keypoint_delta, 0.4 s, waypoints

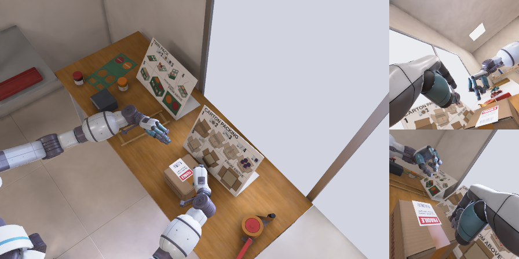R 92 1663 794, 0 85 53, 0 -53 85, 0, tips 30 55 100, 26 60 154, 8 54 93. L -68 1593 944, 74 43 -51, -36 90 24, 3, tips 22 -41 153, 24 -75 155, 9 -54 93. Base. Camera 1828, 4 84 54, 100 -5 0

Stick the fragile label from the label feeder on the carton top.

R439512546t500500500i500499500m500500500 L500500500498505501501497499t500500500i500500500m500500500
